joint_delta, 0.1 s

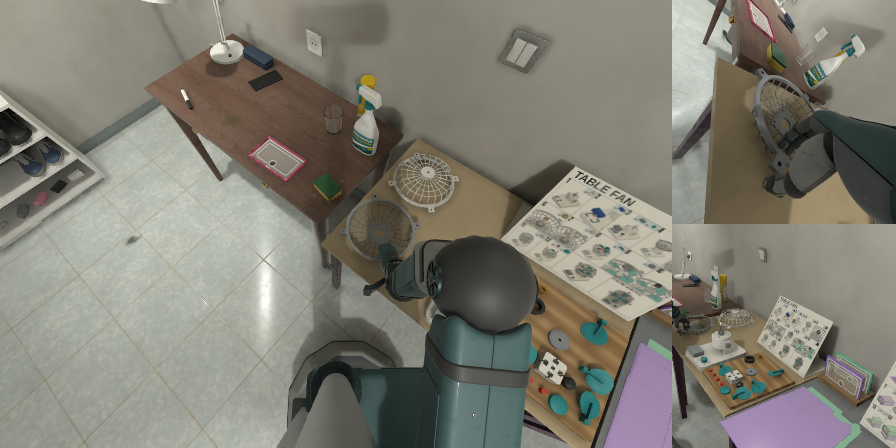R joints -85 55 119 -32 -13, 99 487 46, 14 2 -99, -8 100 1, 44, tips 15 17 124, 21 76 126, 4 77 125. Torso joints 715. Base. Head 90 65. Camera -60 234 884, 0 42 -91, 100 0 0

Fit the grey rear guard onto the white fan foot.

R500500501500500494t500505500i500495500m500495500 B500500500
